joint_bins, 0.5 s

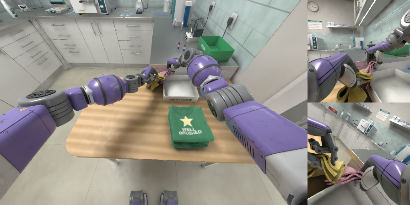R joints 87 8 -26 36 47 -48 -25, 752 -106 890, 16 12 -98, 87 45 20, 0, tips 16 37 124, 16 58 125, 7 45 62, -10 43 55. L joints 90 25 -88 71 -9 -18 121, 688 -25 899, 34 -62 -71, -90 -1 -43, 0, tips 13 -38 123, 16 -58 124, 7 -45 63, -10 -43 55. Torso joints 434. Base. Head 0 52. Camera 161 0 1310, 62 0 -78, 0 -100 0

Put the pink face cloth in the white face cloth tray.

122 137 133 134 135 125 119 0 128 128 128 128 128 128 128 128 128 128 128 128 122 115 132 121 124 122 125 0 128 128 128 128 128 128 128 128 128 128 128 128 128 128 128 128 128 128
